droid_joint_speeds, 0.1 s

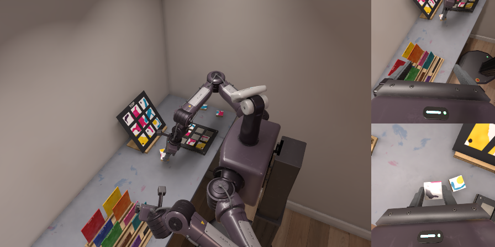R joints 102 32 -103 117 -66 -15 -34, 474 -31 83, 38 19 -91, 46 -89 0, 45. L joints 86 137 -50 138 -65 53 -132, 284 352 286, 49 -47 -73, -86 -40 -32, 110. Torso joints 702. Base. Camera -65 734 1180, 34 -65 -68, -89 -45 -3

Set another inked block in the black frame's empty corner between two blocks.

[0.28, -0.12, -0.25, 0.07, -0.28, -0.04, 1.33, 0.68, 0.00, 0.00, 0.00, 0.00, 0.00, 0.00, -0.01, 0.00, 0.000, 0.000, 0.000, 0.00]
